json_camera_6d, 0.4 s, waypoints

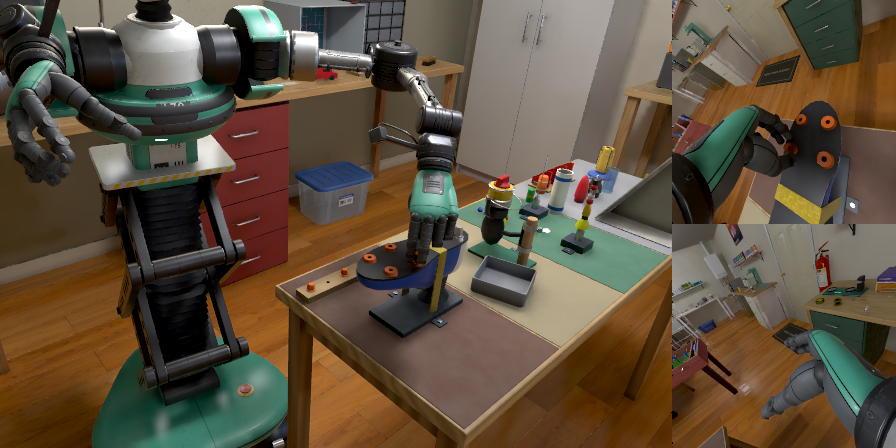R -264 -89 583, 78 63 4, -26 38 -89, 96, tips 15 -12 123, 21 106 124, 4 106 125, -13 107 122, -28 104 102. L 136 46 886, -6 89 46, 12 -45 88, 20, tips 15 -29 124, 24 -64 125, 6 -65 125, -10 -40 65, -22 -40 58. Base. Camera 614, 5 -88 -46
{"right": {"position": [-0.264, -0.089, 0.583], "rotation": [0.574, -0.679, -0.457, -0.256, 0.381, -0.888], "gripper": 0.096, "thumb": [0.015, -0.012, 0.123], "index": [0.021, 0.106, 0.124], "middle": [0.004, 0.106, 0.125], "ring": [-0.013, 0.107, 0.122], "little": [-0.028, 0.104, 0.102]}, "left": {"position": [0.136, 0.046, 0.886], "rotation": [-0.991, -0.108, 0.083, 0.123, -0.453, 0.883], "gripper": 0.020, "thumb": [0.015, -0.029, 0.124], "index": [0.024, -0.064, 0.125], "middle": [0.006, -0.065, 0.125], "ring": [-0.010, -0.040, 0.065], "little": [-0.022, -0.040, 0.058]}, "base": [0.000, 0.000, 0.000]}

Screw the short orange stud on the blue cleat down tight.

{"right": {"position": [-0.264, -0.089, 0.583], "rotation": [0.575, -0.678, -0.458, -0.257, 0.381, -0.888], "gripper": 0.096, "thumb": [0.015, -0.012, 0.123], "index": [0.021, 0.106, 0.124], "middle": [0.004, 0.106, 0.125], "ring": [-0.013, 0.107, 0.122], "little": [-0.028, 0.104, 0.102]}, "left": {"position": [0.136, 0.046, 0.887], "rotation": [-0.990, -0.110, 0.084, 0.125, -0.453, 0.883], "gripper": 0.011, "thumb": [0.015, -0.034, 0.124], "index": [0.024, -0.059, 0.125], "middle": [0.006, -0.061, 0.125], "ring": [-0.010, -0.041, 0.066], "little": [-0.021, -0.039, 0.060]}, "base": [0.000, 0.000, 0.000]}
